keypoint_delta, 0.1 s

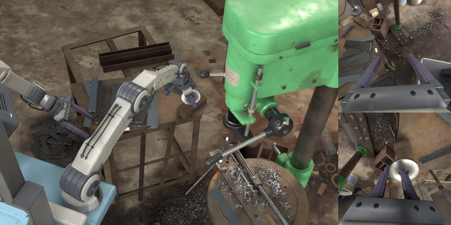R 122 1473 1379, 31 93 17, -33 -6 94, 32. L -298 1389 1166, 68 73 1, -5 6 -100, 80. Camera 2160, 1 75 67, 100 -1 0

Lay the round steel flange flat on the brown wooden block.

R502519518477504505486508472 L500500500
